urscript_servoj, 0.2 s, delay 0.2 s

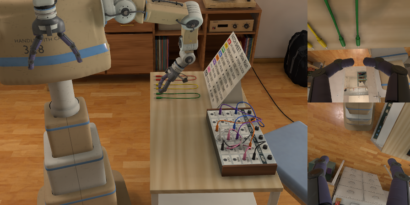R joints 142 -12 -95 79 -84 52 92, 284 11 1239, 0 0 -100, 0 100 0, 126, tips 0 -74 146, 0 74 147. L joints 4 82 -124 80 23 35 -103, -133 472 795, -16 -57 -81, 96 -27 0, 17, tips 0 17 130, 0 -17 130. Torso joints 580. Base. Camera 1285 45 1732, -79 22 -57, 28 96 -2
servoj([2.4728, -0.2085, -1.6599, 1.3808, -1.4580, 0.9121, 1.6027]) # right
rq_move(0) # right
set_thumb([0.000, -0.074, 0.146]) # right
set_index([0.000, 0.074, 0.147]) # right
servoj([0.0687, 1.4266, -2.1723, 1.4046, 0.4077, 0.6168, -1.7909]) # left
rq_move(221) # left
set_thumb([0.000, 0.017, 0.130]) # left
set_index([0.000, -0.017, 0.130]) # left
set_torso([0.580])
set_base([0.000, 0.000, 0.0000])

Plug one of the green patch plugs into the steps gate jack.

servoj([-0.0607, 1.2508, -2.0860, 1.0989, 0.5253, 0.7993, -1.6266]) # left
rq_move(220) # left
